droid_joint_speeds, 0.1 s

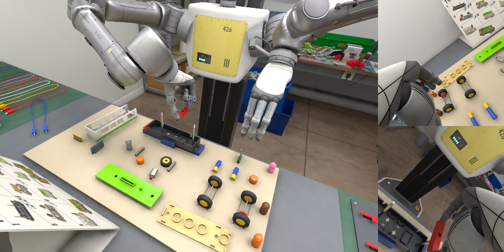R joints 96 35 -93 86 -38 80 55, 470 42 172, 0 23 -97, -100 3 1, 35, tips 13 14 134, 16 83 135, 7 48 68, -11 47 60. L joints 123 89 -114 134 -106 58 -106, 472 257 216, 0 0 -100, -100 0 0, 104, tips 9 10 133, 25 -112 135, 6 -113 135, -11 -113 131. Torso joints 650. Base. Camera 943 293 505, -73 -35 -59, -47 88 6

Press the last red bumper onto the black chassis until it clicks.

[-0.13, -0.44, -0.06, -0.18, -0.09, -0.36, 0.19, 0.81, 0.000, 0.000, 0.000, 0.000, 0.000, 0.000, 0.000, 0.000, 0.000, 0.000, 0.000, 0.000, -0.02, -0.03, 0.00, 0.00, -0.03, -0.01, 0.03, 0.00, 0.000, 0.000, 0.000, 0.000, 0.000, 0.000, 0.000, 0.000, 0.000, 0.000, 0.000, 0.000, 0.008, 0.000, 0.000, 0.00]
